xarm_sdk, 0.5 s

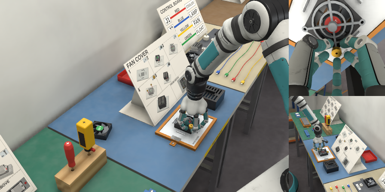R 576 -92 54, 0 0 -100, -100 -10 0, 32, tips 0 -24 146, 23 -8 146, 14 19 146, -14 20 146, -23 -8 146. Base. Camera -108 618 922, 66 -46 -59, -58 -82 -1
arm.set_servo_cartesian([576.4, -92.1, 54.4, 179.9, 0.1, -84.4])
arm.set_gripper_position(171)
arm.move_thumb(0.0, -24.1, 146.4)
arm.move_index(22.7, -8.0, 146.3)
arm.move_middle(13.6, 19.2, 146.3)
arm.move_ring(-14.0, 19.7, 146.3)
arm.move_little(-23.4, -7.9, 146.3)
base.move(0.0, 0.0, 0.0)

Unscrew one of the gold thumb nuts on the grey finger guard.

arm.set_servo_cartesian([577.0, -92.1, 54.7, 180.3, -0.1, -88.3])
arm.set_gripper_position(167)
arm.move_thumb(0.0, -23.7, 145.5)
arm.move_index(23.2, -7.7, 146.1)
arm.move_middle(13.2, 18.4, 146.4)
arm.move_ring(-14.3, 19.2, 146.4)
arm.move_little(-22.5, -7.4, 146.3)
